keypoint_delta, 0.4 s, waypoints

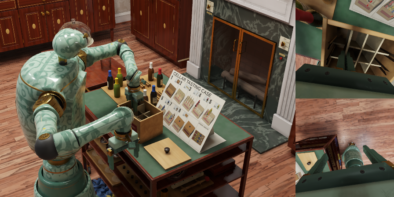R -94 1032 1241, 0 100 0, -78 0 -62, 110. L -73 1176 1849, 0 100 0, 63 0 -78, 4. Base. Camera 2072, 0 51 86, 100 0 0

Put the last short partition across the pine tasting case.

R500500500 L500525500496501504502501497 B500500500
